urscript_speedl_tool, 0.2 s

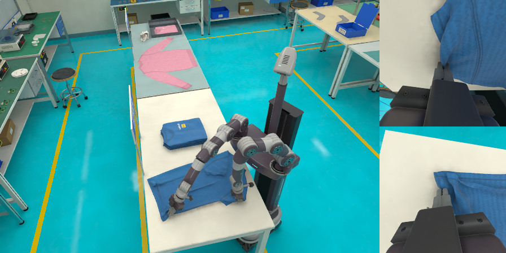R -188 1516 904, -45 85 -28, -55 -2 84, 3. L 261 1518 993, 20 98 5, 1 -5 100, 5. Base. Camera 1536, -3 66 75, 100 4 0

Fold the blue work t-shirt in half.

speedl(in_tool([0.004, 0.008, 0.002, 0.00, 0.00, 0.00]), a=5) # right
rq_move(254) # right
speedl(in_tool([0.001, 0.011, 0.000, 0.02, 0.00, -0.01]), a=5) # left
rq_move(248) # left
set_base([0.000, 0.000, 0.00])
